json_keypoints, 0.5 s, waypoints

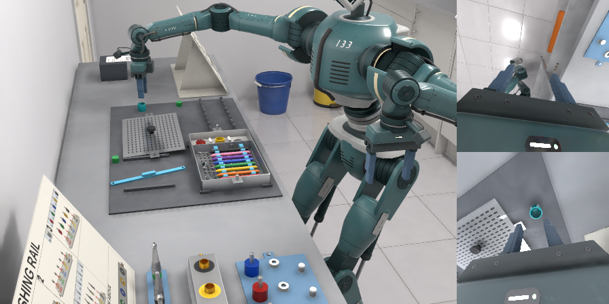R 498 -550 80, 1 1 -100, -54 -84 -1, 42. L 293 442 173, 0 0 -100, 94 -34 0, 75. Base. Camera 1119 1200 785, -43 -78 -46, -87 49 -1
{"right": {"points": [497.6, -550.8, 200.3, 515.2, -524.2, 80.6, 481.5, -576.2, 80.1]}, "left": {"points": [292.9, 441.7, 292.6, 337.8, 425.4, 172.6, 248.3, 457.8, 172.5]}, "base": [0.0, 0.0, 0.000]}

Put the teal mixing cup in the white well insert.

{"right": {"points": [503.3, -564.6, 184.0, 520.0, -538.2, 64.0, 485.8, -589.9, 63.9]}, "left": {"points": [292.9, 441.5, 292.6, 337.7, 425.3, 172.6, 248.2, 457.6, 172.6]}, "base": [0.1, 0.2, 0.000]}
